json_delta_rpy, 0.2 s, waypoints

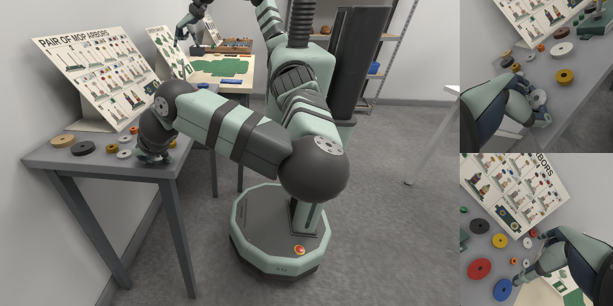R 473 -213 1019, 0 0 -100, 100 0 0, 61, tips 13 -11 103, 13 89 104, 5 37 63, -9 34 56. L 414 320 817, -10 -37 -92, -97 26 0, 19, tips 14 -17 90, 14 -61 91, 5 -37 57, -9 -34 51. Base. Camera 177 740 1150, 9 -81 -57, -99 -11 0

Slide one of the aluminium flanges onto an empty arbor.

{"right": {"position": {"x": 0.1, "y": 0.1, "z": 0.1}, "rotation": {"roll": 0.0, "pitch": -0.1, "yaw": 0.0}, "thumb": {"thumb_x": -0.2, "thumb_y": 0.3, "thumb_z": 0.1}, "index": {"index_x": 0.3, "index_y": 0.0, "index_z": 0.4}, "middle": {"middle_x": 0.0, "middle_y": -0.5, "middle_z": 0.0}, "ring": {"ring_x": -0.2, "ring_y": 0.1, "ring_z": 0.0}}, "left": {"position": {"x": -0.1, "y": -0.4, "z": 0.2}, "rotation": {"roll": 0.0, "pitch": 0.1, "yaw": 0.0}, "grip": 0.05, "thumb": {"thumb_x": -0.3, "thumb_y": -3.4, "thumb_z": -0.6}, "index": {"index_x": 0.4, "index_y": 3.8, "index_z": -0.7}, "middle": {"middle_x": 0.0, "middle_y": 0.0, "middle_z": -3.0}, "ring": {"ring_x": 0.0, "ring_y": 0.0, "ring_z": -2.0}}}
